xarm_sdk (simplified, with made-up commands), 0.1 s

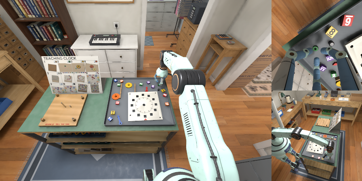R 687 3 54, 1 -1 -100, -47 89 -1, 27, tips 0 -21 147, 19 10 146, -18 10 147. Base. Head 0 50. Camera 47 210 702, 64 0 -77, 0 -100 0
arm.set_servo_cartesian([686.8, 3.1, 54.0, -179.6, 0.1, -152.3])
arm.set_gripper_position(159)
arm.move_thumb(0.0, -21.4, 146.6)
arm.move_index(18.7, 10.5, 146.4)
arm.move_middle(-18.2, 10.4, 146.7)
base.move(0.0, 0.0, 0.0)
head.move(0.0, 50.0)

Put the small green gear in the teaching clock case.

arm.set_servo_cartesian([688.8, 2.1, 50.0, -179.6, 0.1, -153.3])
arm.set_gripper_position(158)
arm.move_thumb(0.0, -21.6, 146.3)
arm.move_index(18.7, 10.6, 146.3)
arm.move_middle(-17.5, 10.0, 146.5)
base.move(-0.2, 0.0, 0.0)
head.move(0.1, 50.0)
